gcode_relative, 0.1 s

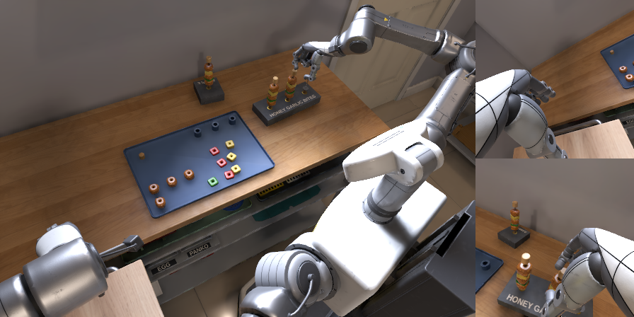R 525 -345 205, 9 33 -94, 98 -20 3, 22, tips 15 24 122, 17 77 124, 7 47 80, -11 44 71. L 359 504 324, 0 0 -100, -100 0 0, 104, tips 9 10 133, 25 -112 135, 6 -113 135, -11 -113 131. Camera 33 485 967, 39 -45 -80, -69 -72 6

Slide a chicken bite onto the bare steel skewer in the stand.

T1 G91 G1 X-1.0 Y23.7 Z-3.5 A0.0 B0.0 C0.0 S21.8
